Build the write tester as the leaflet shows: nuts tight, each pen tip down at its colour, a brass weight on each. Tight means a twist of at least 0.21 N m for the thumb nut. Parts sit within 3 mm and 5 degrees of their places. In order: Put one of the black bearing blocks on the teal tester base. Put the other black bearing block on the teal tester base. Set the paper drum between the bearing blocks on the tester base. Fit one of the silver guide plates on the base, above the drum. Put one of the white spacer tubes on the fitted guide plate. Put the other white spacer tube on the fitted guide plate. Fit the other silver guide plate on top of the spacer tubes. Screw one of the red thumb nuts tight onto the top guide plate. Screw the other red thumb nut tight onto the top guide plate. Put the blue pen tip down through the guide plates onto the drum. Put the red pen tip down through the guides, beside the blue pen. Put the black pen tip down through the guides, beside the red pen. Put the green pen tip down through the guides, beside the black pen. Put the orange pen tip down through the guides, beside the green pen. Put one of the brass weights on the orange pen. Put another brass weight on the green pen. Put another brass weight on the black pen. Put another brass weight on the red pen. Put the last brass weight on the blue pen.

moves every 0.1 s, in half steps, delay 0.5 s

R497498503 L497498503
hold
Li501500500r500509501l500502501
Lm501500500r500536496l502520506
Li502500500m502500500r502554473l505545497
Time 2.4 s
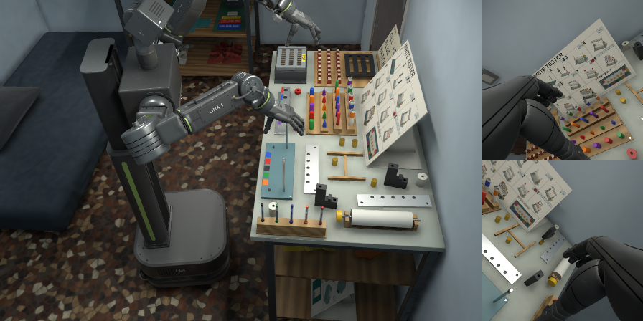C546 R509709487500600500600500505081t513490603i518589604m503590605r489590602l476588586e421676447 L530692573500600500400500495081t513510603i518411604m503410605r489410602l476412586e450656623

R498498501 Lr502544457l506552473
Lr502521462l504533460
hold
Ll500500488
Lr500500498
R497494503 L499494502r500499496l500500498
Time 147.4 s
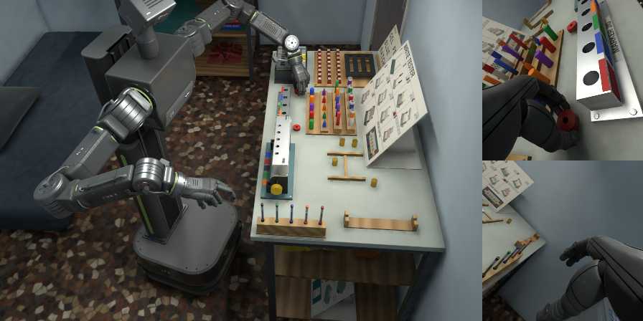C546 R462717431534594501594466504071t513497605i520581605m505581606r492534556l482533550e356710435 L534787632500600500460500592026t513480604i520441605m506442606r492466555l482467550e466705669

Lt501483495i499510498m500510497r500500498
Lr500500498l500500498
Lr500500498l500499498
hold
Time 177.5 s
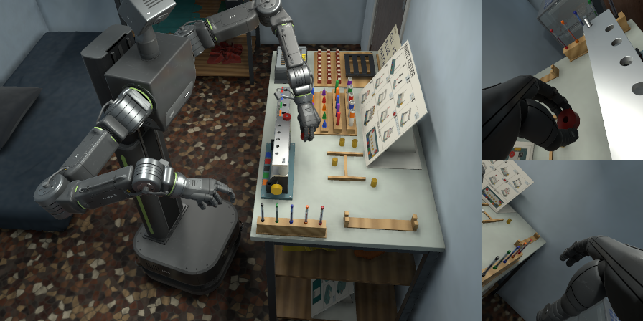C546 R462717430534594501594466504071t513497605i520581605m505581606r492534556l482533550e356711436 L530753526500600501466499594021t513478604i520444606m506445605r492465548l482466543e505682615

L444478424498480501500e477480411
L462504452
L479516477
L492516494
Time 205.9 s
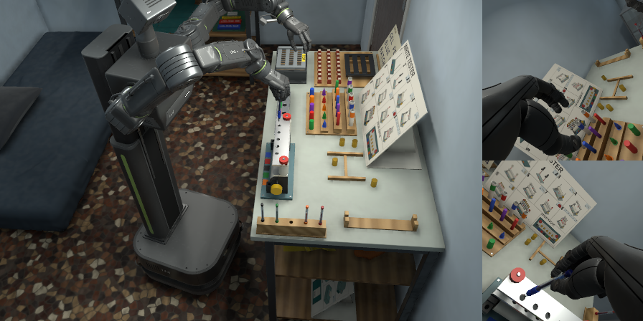C546 R509719537500600500599500488000t513534605i521548606m505544605r492535551l482534546e443647482 L532717604523594475436534569041t512487604i520434605m505434605r492466555l482467550e451703675

R489514499496500493500
R491520498e509508502
R493526498e515518496
R496532499499500498500e521524494
R498540499
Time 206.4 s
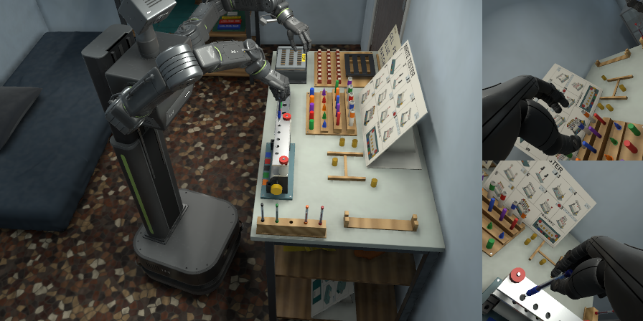C546 R509719537501600500599499488000t513534605i521548606m505544605r492535551l482534546e443647482 L532717604523594475436534569041t512487604i520434605m505434605r492466555l482467550e451703675

R498548499
R498554499e530536496
R498558499e535548490
R497562497e535552490
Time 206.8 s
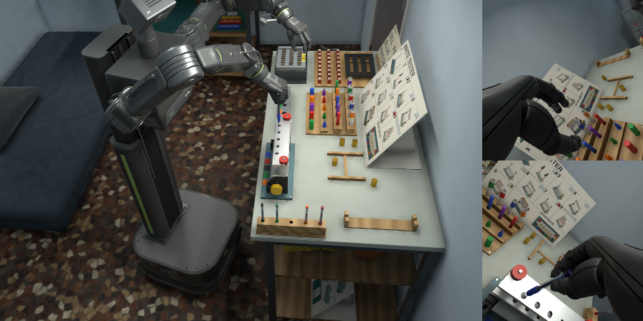C546 R508723537503600498599496488000t513534605i521548606m505544605r492535551l482534546e444648483 L532717604523594475436534569041t512487604i520434605m505434605r492466555l482467550e451703675

R497562497e534556488
R497554497e530552489
R498544499e524546489
R498526499e515530494
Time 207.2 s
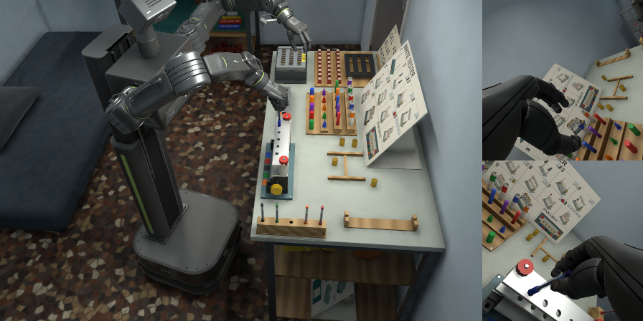C546 R508731537504600498599496488000t513534605i521548606m505544605r492535551l482534546e448652482 L532717604523594475436534569041t512487604i520434605m505434605r492466555l482467550e451703675

hold
hold
R498500499
hold
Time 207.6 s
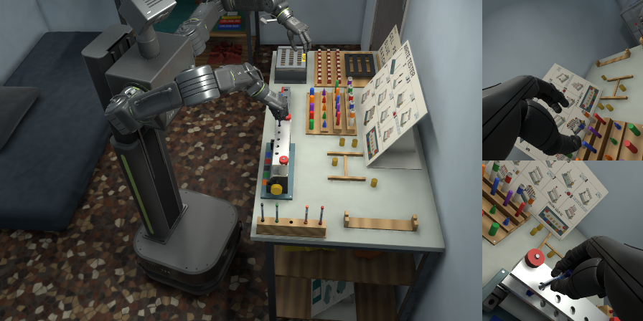C546 R508741537504600498599496488000t513534605i521548606m505544605r492535551l482534546e453661480 L532717604523594475436534569041t512487604i520434605m505434605r492466555l482467550e451703675

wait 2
Rt502504499i499496499m500499500
R498496499t501501500i500499500m500499500
Rt500499500i500501500m500501500
R498492499t500499500i500501500m500502500
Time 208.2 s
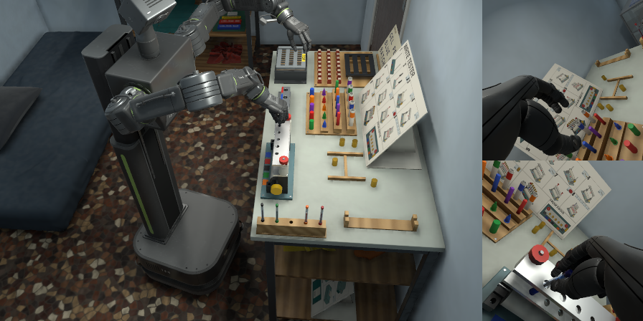C546 R508743537504600498599496488000t513534605i521548606m505544605r492535551l482534546e455664479 L532717604523594475436534569041t512487604i520434605m505434605r492466555l482467550e451703675

R498474499t500498500i500502500m500503500
R498454499t500501500i500499500m500501500
R498444494t500498500i500502500m500503500
R501446483500502500500t500492500i499507500m500508500r500500502l500500501
R512460453500504500500t500489499i499509499m500511500r500499502
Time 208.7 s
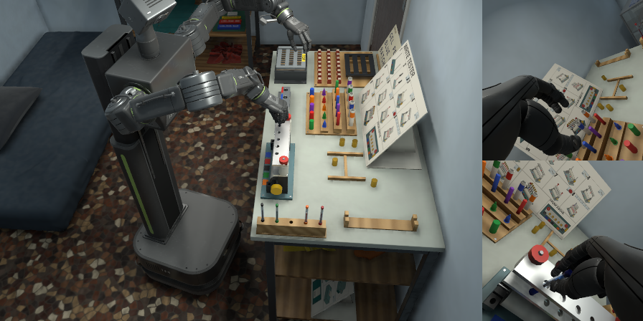C546 R508743537504600498599496488001t513533605i521549606m505544606r492535551l482534546e455664479 L532717604523594475436534569041t512487604i520434605m505434605r492466555l482467550e451703675

R522476423500508500500i499506499r500499504e474494453
R531494394500512500500t500496500i500502500r500499502l500500501e474504443
R537504380500516500500r500500502l500500501e473512439
R539512371501520502500i500499500l500500501e475520440
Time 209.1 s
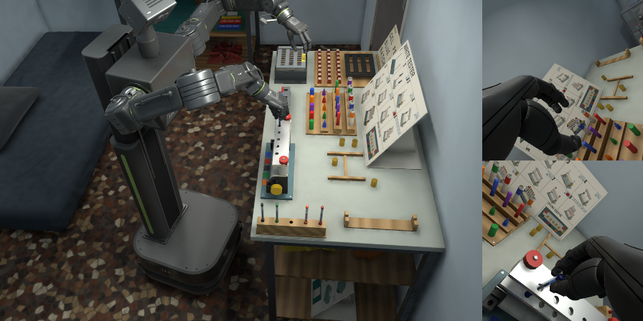C546 R508738537504600498599496488003t513532605i521550606m505546605r492535551l482534546e453662478 L532717604523594475436534569041t512487604i520434605m505434605r492466555l482467550e451703675

R539516371501522502500l500500501e479524446
R539518371501526502500l500500501e483526453
R539522371501530502500l501499502e486528458
R538522369501532502500e490528465
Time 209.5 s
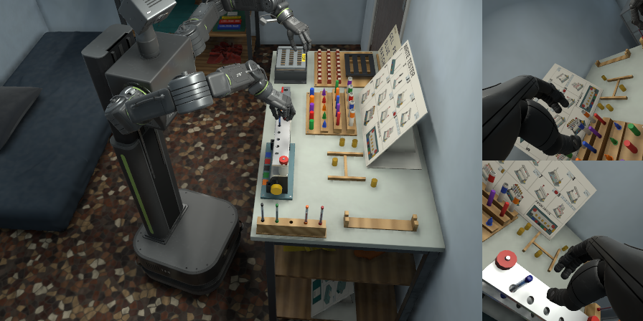C546 R511733527503600498599496485023t513522604i520558605m505557605r492533554l482534548e449660471 L532717604523594475436534569041t512487604i520434605m505434605r492466555l482467550e451703675

R538524369500532500500e493530469
R538526369500532500500e497532474
R539526371502530499500e500546471
R539528371502526499500e502558468
